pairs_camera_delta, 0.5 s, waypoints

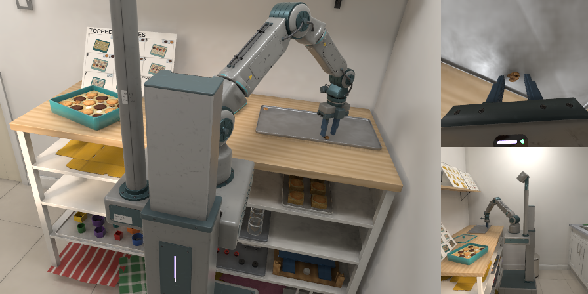R 417 -57 1341, -6 86 50, 92 -14 35, 37. Base. Camera 630, 6 -86 -50

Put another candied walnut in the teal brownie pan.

position x=-3 y=+9 z=+6 rotation rx=+0.5 ry=-1.5 rz=-1.1 | base forward=+0 left=+0 turn_left=+0.0
